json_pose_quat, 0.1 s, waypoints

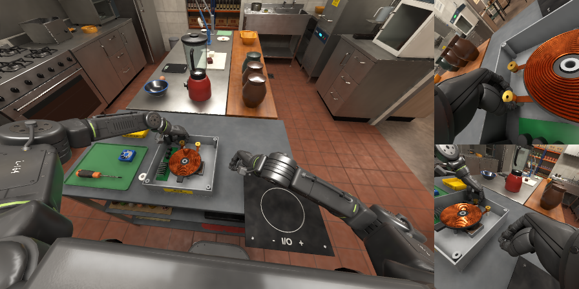R 398 -23 152, -6 43 -90, 99 16 1, 0, tips 13 36 102, 20 42 105, 4 41 105, -8 35 51, -18 34 46. L 566 229 61, 0 2 -100, -54 84 2, 17, tips 13 -25 104, 20 -54 105, 5 -55 105, -9 -35 47, -18 -35 43. Base. Head 6 51. Camera 128 8 624, 62 6 -78, 10 -99 0
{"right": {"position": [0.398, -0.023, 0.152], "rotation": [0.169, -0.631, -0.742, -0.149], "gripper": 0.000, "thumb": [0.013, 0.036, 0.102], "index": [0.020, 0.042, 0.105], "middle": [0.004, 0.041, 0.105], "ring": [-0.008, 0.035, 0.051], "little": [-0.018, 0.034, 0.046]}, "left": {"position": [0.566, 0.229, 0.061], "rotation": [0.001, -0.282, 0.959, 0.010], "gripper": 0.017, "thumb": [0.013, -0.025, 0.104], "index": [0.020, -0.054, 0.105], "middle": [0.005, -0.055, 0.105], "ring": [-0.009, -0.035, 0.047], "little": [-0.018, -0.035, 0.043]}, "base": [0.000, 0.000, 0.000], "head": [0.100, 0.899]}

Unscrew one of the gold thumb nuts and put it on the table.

{"right": {"position": [0.399, -0.023, 0.152], "rotation": [0.169, -0.631, -0.742, -0.148], "thumb": [0.014, 0.037, 0.102], "index": [0.020, 0.040, 0.104], "middle": [0.004, 0.040, 0.104], "little": [-0.017, 0.033, 0.045]}, "left": {"position": [0.567, 0.228, 0.062], "rotation": [-0.001, -0.456, 0.890, 0.004], "gripper": 0.003, "thumb": [0.015, -0.045, 0.097], "index": [0.019, -0.045, 0.103], "middle": [0.005, -0.045, 0.101], "ring": [-0.008, -0.035, 0.047], "little": [-0.018, -0.034, 0.044]}, "base": [0.000, 0.000, 0.001]}
